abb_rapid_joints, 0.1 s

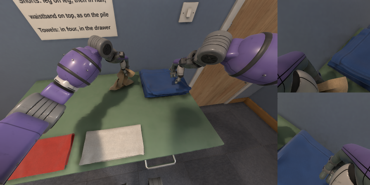R joints 112 69 -81 120 58 -70 55, 523 -254 932, 0 0 -100, 100 0 0, 33, tips 15 23 124, 21 71 126, 4 71 125, -12 71 122. L joints 92 15 -49 76 49 -73 22, 644 -10 904, -7 -16 -98, -90 43 0, 0, tips 14 -37 125, 20 -52 126, 3 -50 125, -12 -45 121. Torso joints 370. Base. Head -9 49. Camera 181 -12 1246, 65 -10 -75, -15 -99 0
T_ROB_R: MoveAbsJ [112.2,69.0,-81.0,120.1,58.3,-69.8,55.4], vmax, fine, tool0;
T_ROB_R: g_MoveTo 33.1;
T_ROB_R: Set_thumb [15.4,22.8,124.5];
T_ROB_R: Set_index [20.6,70.8,125.7];
T_ROB_R: Set_middle [4.0,70.9,124.9];
T_ROB_R: Set_ring [-12.4,71.1,121.6];
T_ROB_L: MoveAbsJ [92.5,14.9,-48.7,76.4,49.3,-73.5,21.9], vmax, fine, tool0;
T_ROB_L: g_MoveTo 0.0;
T_ROB_L: Set_thumb [13.9,-37.3,125.4];
T_ROB_L: Set_index [20.2,-51.7,126.0];
T_ROB_L: Set_middle [3.5,-50.1,125.3];
T_ROB_L: Set_ring [-12.3,-44.9,121.0];
Set_torso [369.8];
Set_base [0.0,0.0,0.0];
Set_head [-8.7,48.7];

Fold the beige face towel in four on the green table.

T_ROB_R: Set_thumb [15.4,22.5,124.3];
T_ROB_R: Set_middle [4.1,70.6,125.5];
T_ROB_R: Set_ring [-12.4,71.2,121.7];
T_ROB_L: MoveAbsJ [92.6,15.9,-46.3,77.7,51.6,-74.5,22.7], vmax, fine, tool0;
T_ROB_L: Set_thumb [17.0,-59.5,117.5];
T_ROB_L: Set_index [19.5,-38.1,120.5];
T_ROB_L: Set_middle [3.9,-45.1,122.8];
T_ROB_L: Set_ring [-12.2,-45.6,120.9];
